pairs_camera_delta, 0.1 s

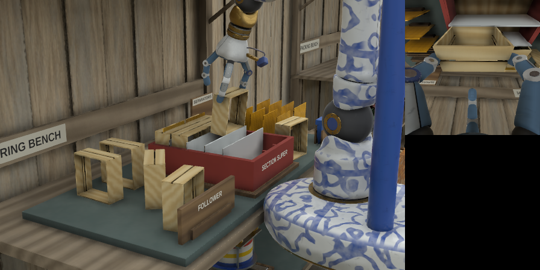R 51 -128 1483, -26 85 46, -86 1 -51, 104, tips 0 -67 147, 59 35 146, -38 22 147. Base. Camera 1373, -1 -96 -27

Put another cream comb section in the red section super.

position x=-3 y=+3 z=+3 rotation rx=-0.8 ry=+0.4 rz=-1.3 grip=-15 thumb thumb_x=-1 thumb_y=+12 thumb_z=+1 index index_x=-11 index_y=-15 index_z=+1 middle middle_x=+0 middle_y=+0 middle_z=+0 | base forward=+0 left=+0 turn_left=+0.0
